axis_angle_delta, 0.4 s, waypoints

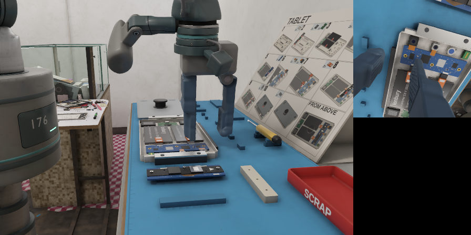R 600 -174 52, -3 12 -99, -95 -32 -1, 41. Base. Camera 674 -642 203, -21 94 -26, 98 22 0

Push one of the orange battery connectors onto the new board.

position: -2.3 2.1 -0.2; rotation: -0.85 -0.42 -0.33 7.3; gripper: 4.0
base: 0.0 0.0 0.0
